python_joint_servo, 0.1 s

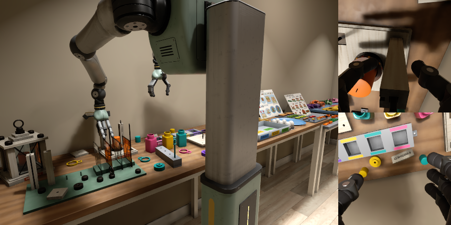R joints 112 38 -116 110 -72 12 86, 505 -197 328, 0 0 -100, 27 96 0, 84, tips 0 -51 145, 23 49 147, 0 51 147, -23 49 147. L joints 82 9 -120 52 -61 12 -45, 626 138 111, -3 1 -100, 100 -5 -3, 44, tips 0 32 145, 23 -97 134, 0 -30 147, -23 -95 136. Torso joints 927. Base. Camera -416 543 426, 74 -65 -18, -66 -75 -2
right.servo_j([1.947, 0.658, -2.029, 1.912, -1.261, 0.205, 1.496])
right.gripper.move(0.084)
right.move_thumb(0.000, -0.051, 0.145)
right.move_index(0.023, 0.049, 0.147)
right.move_middle(0.000, 0.051, 0.147)
right.move_ring(-0.023, 0.049, 0.147)
left.servo_j([1.423, 0.165, -2.093, 0.910, -1.061, 0.214, -0.790])
left.gripper.move(0.044)
left.move_thumb(0.000, 0.032, 0.145)
left.move_index(0.023, -0.097, 0.134)
left.move_middle(0.000, -0.030, 0.147)
left.move_ring(-0.023, -0.095, 0.136)
torso.move(0.927)
base.move(0.000, 0.000, 0.000)

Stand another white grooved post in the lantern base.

right.move_thumb(0.000, -0.052, 0.145)
left.servo_j([1.435, 0.172, -2.087, 0.928, -1.071, 0.212, -0.785])
left.gripper.move(0.045)
left.move_index(0.023, -0.102, 0.130)
left.move_ring(-0.023, -0.102, 0.130)
